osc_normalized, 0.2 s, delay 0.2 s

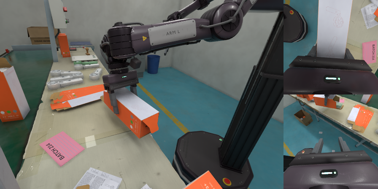R 455 34 194, 2 81 -59, 100 -2 2, 52. L 452 490 86, -26 16 -95, 50 87 1, 70. Camera 259 873 365, 30 -83 -47, -93 -36 4

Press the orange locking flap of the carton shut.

[-0.035, 0.176, -0.056, 0.029, -0.009, -0.181, 1.00, 0.122, -0.082, 0.045, 0.010, 0.000, 0.226, -0.16]
